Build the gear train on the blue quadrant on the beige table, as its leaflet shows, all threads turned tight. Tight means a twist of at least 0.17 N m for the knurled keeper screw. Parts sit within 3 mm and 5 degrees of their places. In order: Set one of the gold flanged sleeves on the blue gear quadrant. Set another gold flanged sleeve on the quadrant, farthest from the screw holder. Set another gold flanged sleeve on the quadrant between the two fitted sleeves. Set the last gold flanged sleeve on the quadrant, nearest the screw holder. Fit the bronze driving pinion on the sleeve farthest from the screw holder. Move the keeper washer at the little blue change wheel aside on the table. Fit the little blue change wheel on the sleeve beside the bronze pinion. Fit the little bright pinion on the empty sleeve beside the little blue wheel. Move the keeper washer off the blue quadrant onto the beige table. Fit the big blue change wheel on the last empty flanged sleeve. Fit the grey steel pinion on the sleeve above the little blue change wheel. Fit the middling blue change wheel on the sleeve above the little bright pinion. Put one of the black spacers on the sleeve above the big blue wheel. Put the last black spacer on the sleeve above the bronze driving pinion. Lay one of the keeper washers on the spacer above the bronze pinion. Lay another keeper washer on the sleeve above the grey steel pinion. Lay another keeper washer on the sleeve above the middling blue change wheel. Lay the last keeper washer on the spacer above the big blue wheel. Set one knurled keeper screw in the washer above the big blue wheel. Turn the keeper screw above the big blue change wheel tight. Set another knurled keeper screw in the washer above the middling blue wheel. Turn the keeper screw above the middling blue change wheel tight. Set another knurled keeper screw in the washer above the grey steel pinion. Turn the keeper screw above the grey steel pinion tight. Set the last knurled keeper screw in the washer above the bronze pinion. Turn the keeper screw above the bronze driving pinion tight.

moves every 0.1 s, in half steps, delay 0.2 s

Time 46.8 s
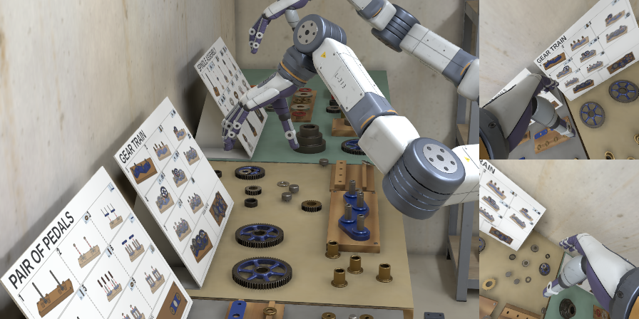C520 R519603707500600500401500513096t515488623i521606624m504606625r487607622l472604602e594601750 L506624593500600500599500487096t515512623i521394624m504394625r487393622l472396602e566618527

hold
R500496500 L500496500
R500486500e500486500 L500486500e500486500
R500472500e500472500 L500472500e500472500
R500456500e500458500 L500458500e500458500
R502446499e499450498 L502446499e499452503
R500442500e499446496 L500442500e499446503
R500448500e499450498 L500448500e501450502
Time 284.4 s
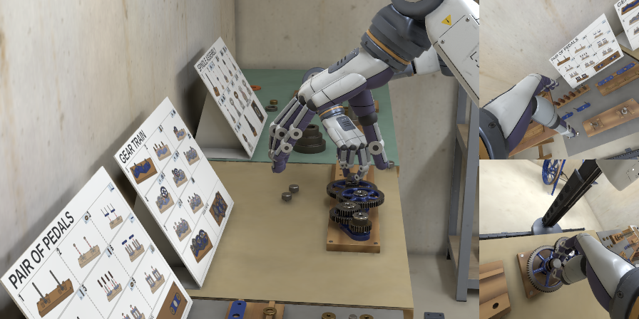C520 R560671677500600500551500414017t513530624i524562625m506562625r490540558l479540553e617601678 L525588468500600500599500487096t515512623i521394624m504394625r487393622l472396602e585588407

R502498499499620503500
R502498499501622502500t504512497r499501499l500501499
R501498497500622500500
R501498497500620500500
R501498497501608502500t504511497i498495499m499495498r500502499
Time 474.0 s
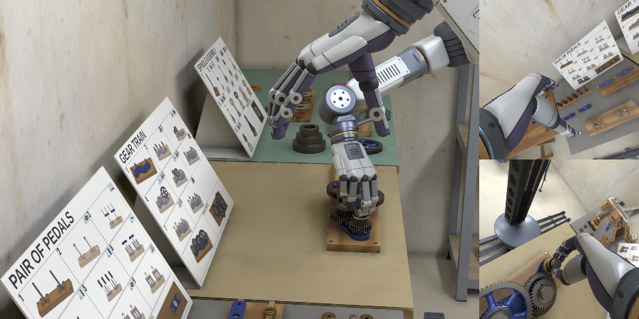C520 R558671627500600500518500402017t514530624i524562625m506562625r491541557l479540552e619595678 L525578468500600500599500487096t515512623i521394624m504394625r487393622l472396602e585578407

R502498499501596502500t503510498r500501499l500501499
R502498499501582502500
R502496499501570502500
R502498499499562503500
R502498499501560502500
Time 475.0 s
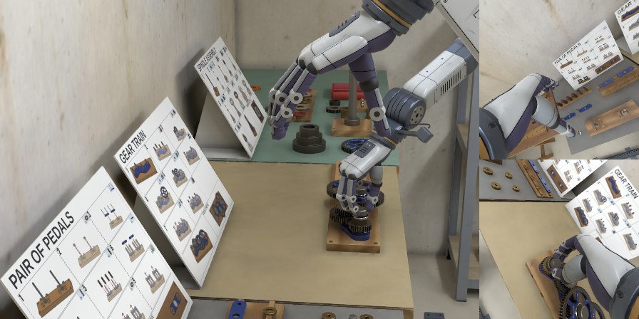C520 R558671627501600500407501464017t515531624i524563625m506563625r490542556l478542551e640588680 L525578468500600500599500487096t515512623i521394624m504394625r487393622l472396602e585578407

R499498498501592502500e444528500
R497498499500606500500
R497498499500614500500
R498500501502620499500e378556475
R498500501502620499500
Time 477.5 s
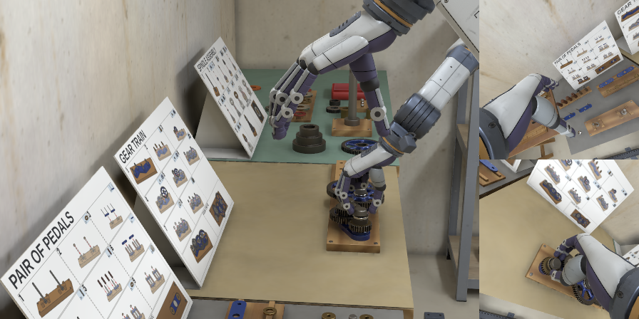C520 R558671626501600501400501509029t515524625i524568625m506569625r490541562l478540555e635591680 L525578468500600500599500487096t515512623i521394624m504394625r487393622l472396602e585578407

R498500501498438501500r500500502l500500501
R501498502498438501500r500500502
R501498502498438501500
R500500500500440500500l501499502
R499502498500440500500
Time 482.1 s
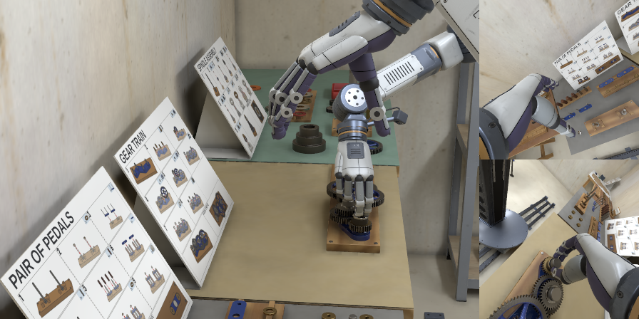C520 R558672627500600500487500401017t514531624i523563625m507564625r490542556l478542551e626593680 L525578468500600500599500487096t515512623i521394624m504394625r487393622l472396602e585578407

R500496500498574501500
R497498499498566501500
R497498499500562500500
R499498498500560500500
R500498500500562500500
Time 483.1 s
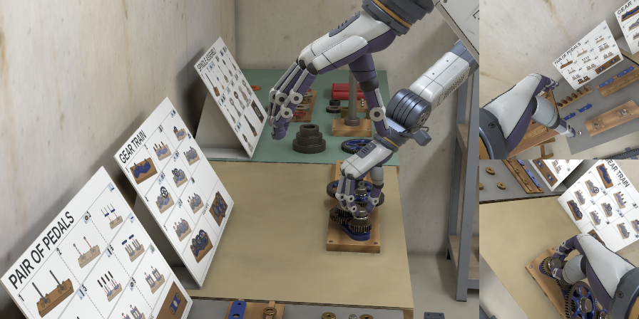C520 R558671626501600500402500478017t514531624i523563625m507564625r490542556l478542551e640589680 L525578467500600500599500487096t515512623i521394624m504394625r487393622l472396602e585578407

R496498501501612502500
R498500501503618501500
R498500501502622499500t501512497i499496498m500495498
R498502501501622497500e382558459
R498502501499622498500
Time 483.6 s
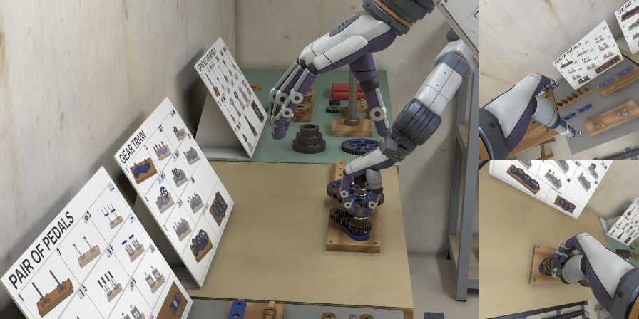C520 R558671626500600500419500558017t515530625i524562626m506562625r490543556l478542551e622597679 L525578468500600500599500487096t515512623i521394624m504394625r487393622l472396602e585578407

R500500500502608499500
R500500500501568497500e457526476
hold
hold
Rt504512497
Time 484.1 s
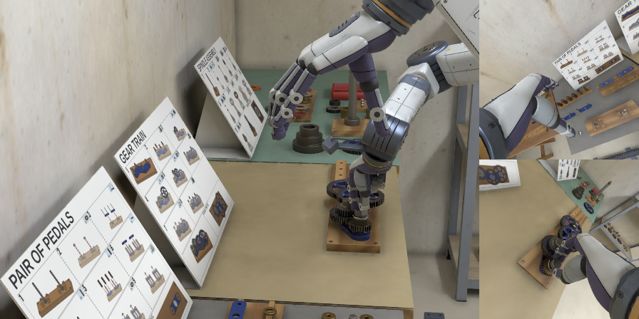C520 R557671626499600500494500600017t514530625i524562625m506563625r490543556l478542551e601609670 L525578467500600500599500487096t515512623i521394624m504394625r487393622l472396602e585578407

Rt503511497i499497499
R500500500500498500500t501505499i500499500m500498499
R501500502500496500500t499500500i500501500m500501500
R501500502500468500500t499497500i500502500m500503500
R500502500500430500500t500496500i500504500m500505500
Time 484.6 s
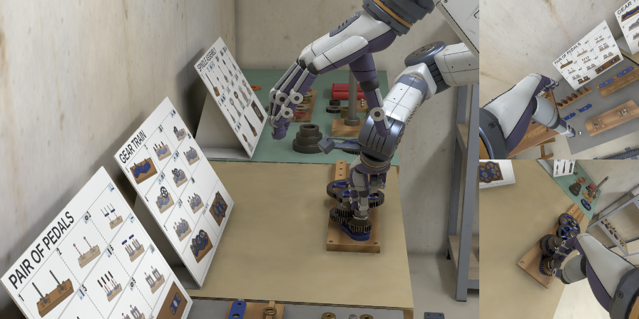C520 R557671626500600500496500600018t514530625i524562625m506563625r490543556l478542551e600609670 L525578468500600500599500487096t515512623i521394624m504394625r487393622l472396602e585578407

R500500500500400500500t500495499i500505500m500505500r500499502l500499501
R502498499500390500500t501497499m500503500r500498506l501498505
R503496501500386500500t501499500r500500505l500499504
R502498499498384501500r500499503l501498504
R502498499498384501500t501501500r500500502l501498503
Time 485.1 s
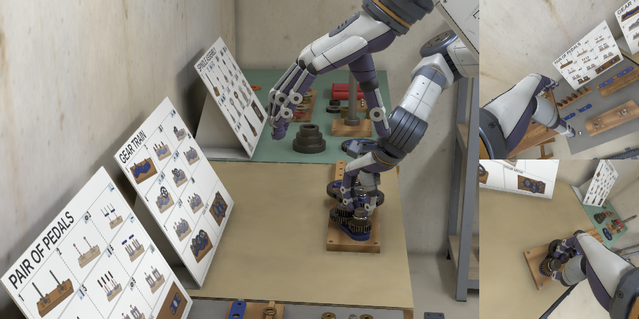C520 R557672627500600500442500582029t514524624i524568625m506569625r490541558l478541553e612602676 L525578468500600500599500487096t515512623i521394624m504394625r487393622l472396602e585578407

R502500499498384501500r500500503l501499503
R500500500498396501500r500500503
R500498500498414501500
R498498501498426501500r500500502l500500501
R498500501498432501500r500499501l500500501
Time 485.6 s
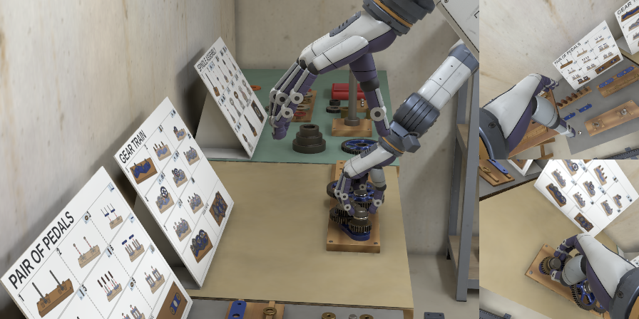C520 R558671626501600501400501501028t515525624i524568625m506569625r490541564l479539558e636590680 L525578468500600500599500487096t515512623i521394624m504394625r487393622l472396602e585578407

R498500501498436501500r500499501
R499498503500438500500
R501498502500440500500
R500500500500436500500
R499502498498430501500
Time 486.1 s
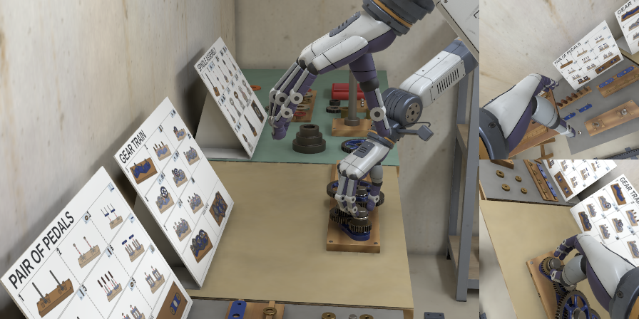C520 R558671627501600500416501446028t515525624i524568625m506569625r490540566l479539559e640588680 L525578468500600500599500487096t515512623i521394624m504394625r487393622l472396602e585578407

R499502498498426501500
R499500498498418501500e449512500
R502500499500404500500
R499500498500392500500
R499502498500386500500e404518485
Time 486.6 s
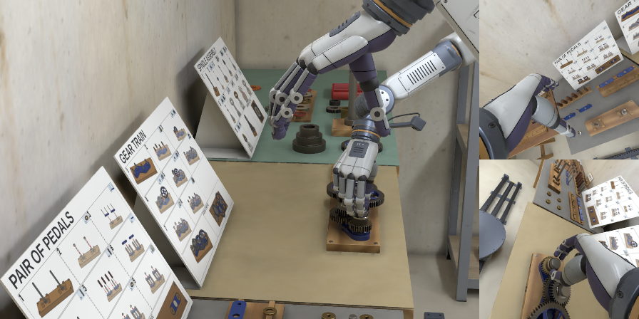C520 R558672627500600500460500408028t515525624i524568625m506569625r490540566l479539559e632591680 L525578468500600500599500487096t515512623i521394624m504394625r487393622l472396602e585578407

R500502500500384500500
R498500501500384500500
R500502500502386499500
R500502500502386499500
R501502502502386499500e420508464
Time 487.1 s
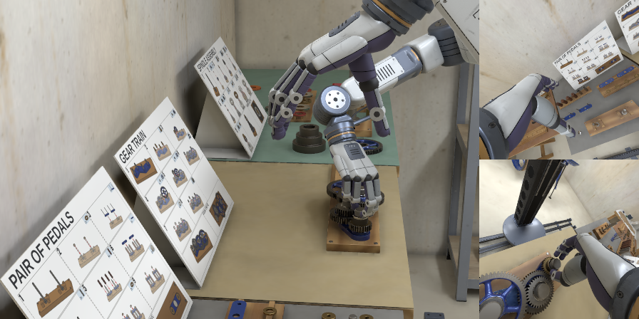C520 R558671627499600499550500413028t515525624i524568625m506569625r490540566l479539559e611595677 L525578468500600500599500487096t515512623i521394624m504394625r487393622l472396602e585578407

R498500501502386499500
R498500501502408499500
R500500500503450501500
R501502502503484501500
hold
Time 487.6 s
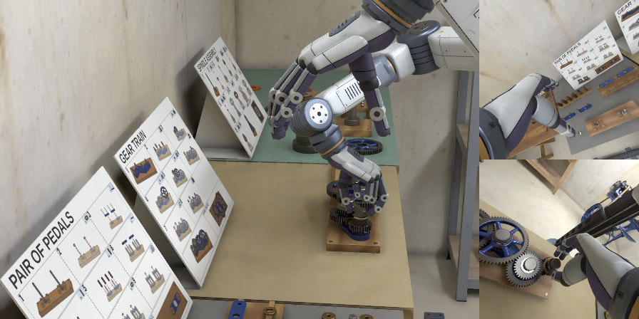C520 R557671626500600499599500487028t515525624i524568625m506569625r490540566l479539559e594597669 L525578467500600500599500487096t515512623i521394624m504394625r487393622l472396602e585577407

hold
R500500500
hold
Rt500509500i500491500m500495500
hold
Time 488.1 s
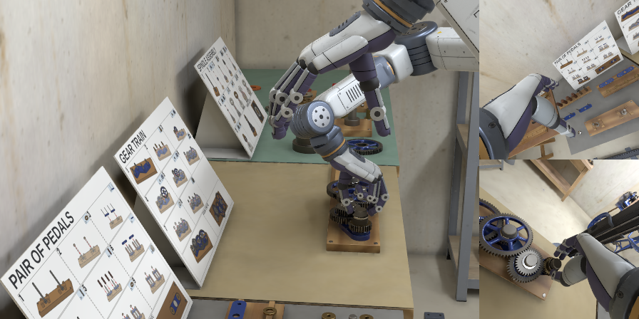C520 R557672627500600500600500494028t515525624i524568625m506569625r490540566l479539559e593597669 L525578468500600500599500487096t515512623i521394624m504394625r487393622l472396602e585577407

Rt500504500i500496500m500495500
Rt500498500i500501500m500495500
Rt500504499i499498499m500499499
Rt501509498i499495499m500498499r500500499l500500499
Ri499496499r500500497l501500497
Rt501509498m500497499
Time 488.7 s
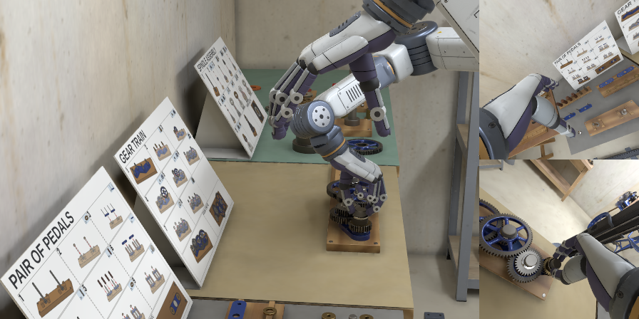C520 R558672627500600500600500494019t515529625i524563625m506564625r490540566l479539559e593597669 L525578467500600500599500487096t515512623i521394624m504394625r487393622l472396602e585577407

R500500500500522500500i499496499r500500497l501501497
R502500499500562500500t501509498r500500497e527498515
R502500499500598500500i500495499r500500497l500500498
R502500499498612501500m500496499r500500497l500500498
R502500499498614501500t501511497i499495499m500496498l500500498e577490533
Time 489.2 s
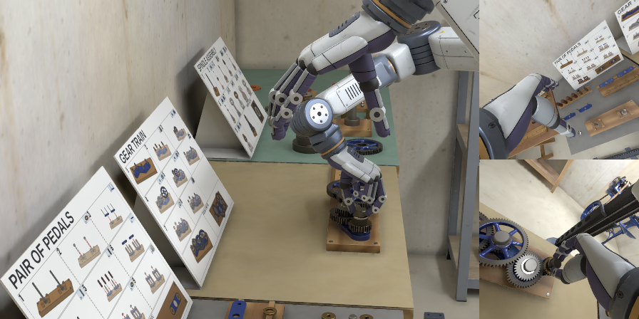C520 R557672627500600501595500470018t515530625i524562625m507564625r490540561l479540555e595597670 L525578467500600500599500487096t515512623i521394624m504394625r487393622l472396602e585578407

R502500499498614501500r500501497l500501498
R499500498500614500500t502512496i499495498m499495498l500501498
R499500498500612500500
R499498498500614500500r499501499l500501499
R499498498501612502500
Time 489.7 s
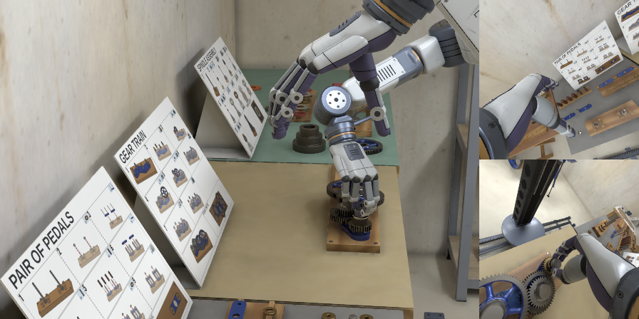C520 R558672627500600501529500404017t514530624i524562625m506563625r490541557l479540552e614595677 L525578468500600500599500487096t515512623i521394624m504394625r487393622l472396602e585577407

R499498498499606503500
R500498500499592503500t502512497r500502499
R498498501500582500500
R497498499500574500500
R497498499500568500500
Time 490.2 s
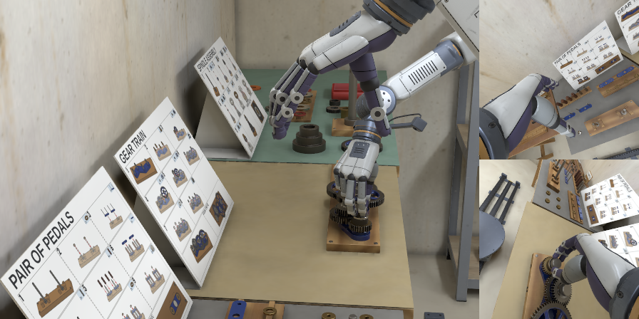C520 R558672627500600500446500416017t514531624i525562625m506563625r490542556l478541551e634590680 L525578468500600500599500487096t515512623i521394624m504394625r487393622l472396602e585578407

R500498500501562502500
R498498501500560500500
R498498501500562500500i498494498
R498498501500564500500
R498498501501566502500
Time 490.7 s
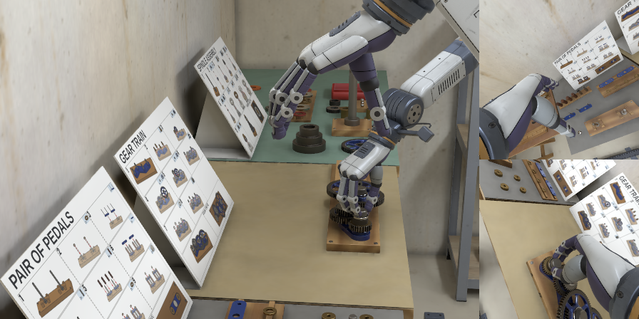C520 R558672626501600500410501457017t514531624i525562625m506563625r490543556l478541551e640588680 L525578468500600500599500487096t515512623i521394624m504394625r487393622l472396602e585577407

R498498501501576502500
R498498501500592500500e444524500
R496498501500606500500
R496500501500614500500
R496500501502614499500
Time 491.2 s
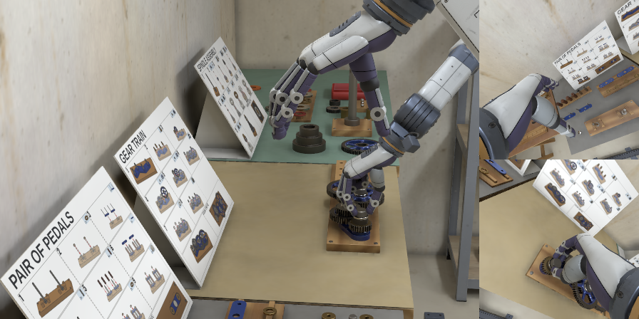C520 R558672626501600499402501520017t515531624i524562625m506563625r490543556l478541551e635591680 L525578468500600500599500487096t515512623i521394624m504394625r487393622l472396602e585578407

R499500503502616499500
R499500503502598499500
R499500503502558499500
hold
R501500502
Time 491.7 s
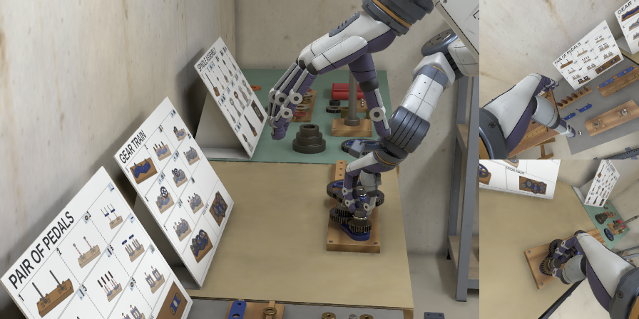C520 R557672626499600500454500589017t514530624i524562625m506563625r490543556l478541551e610603675 L525578467500600500599500487096t515512623i521394624m504394625r487393622l472396602e585578407

hold
Rt503510498i499495499m500497499
Rt501504499i500498499m500499499
R501500502499494498500t500499500i500501500m500501500e501488502
R501500502499464498500t500497500i500503500m500503500
R501500502499426498500t500496500i500505500m500505500
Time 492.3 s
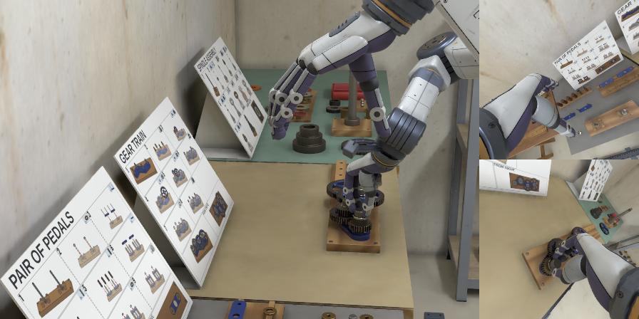C520 R557672626499600500457500590017t514530625i524562625m506563625r490543556l478541551e608605674 L525578467500600500599500487096t515512623i521394624m504394625r487393622l472396602e585578407

R503500501500400500500
R503498503500388500500t500498500m500502500
R504498500500386500500i500502500r500499502l501498503
R503498501498386501500r500498506l500498505
R502500499498398501500t501500500r500499504
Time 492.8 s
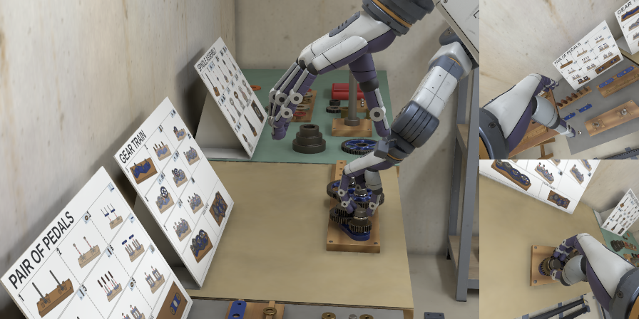C520 R557672627501600500414500552027t514525625i524567625m506568625r490543556l478541551e623596679 L525578468500600500599500487096t515512623i521394624m504394625r487393622l472396602e585578407

R500500500498414501500m501501501r500497504
R500500500498426501500r500498504l501500502
R498500501498432501500
R498500501498436501500l501500502
R498500501498438501500r500501501l500500502
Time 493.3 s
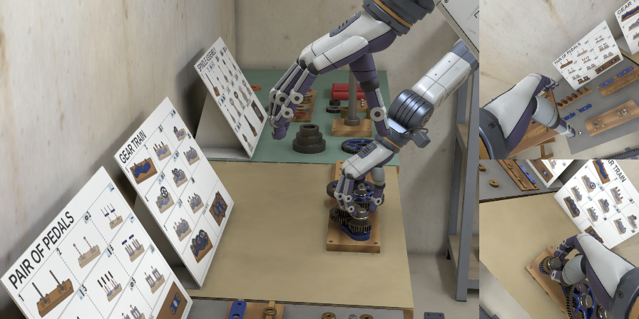C520 R558672627501600501403501474029t515525625i524568625m506569626r490539563l478539556e640588680 L525578467500600500599500487096t515512623i521394624m504394625r487393622l472396602e585578407

R498500501500442500500r500501501
R500500500500456500500r500501501
R499500498
hold
hold
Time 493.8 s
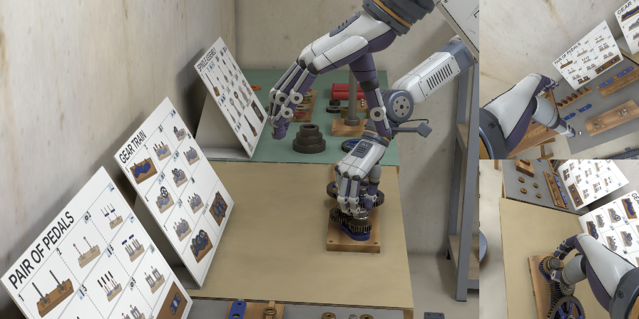C520 R558672627500600501427501432029t515525625i524568625m507569626r490540565l478539559e638588680 L525578468500600500599500487096t515512623i521394624m504394625r487393622l472396602e585578407

hold
Rt500506500i500497501m500494500
hold
Rt500506500i500495500m500494499
Rt500500499i500493500m500494500
Rm500499500
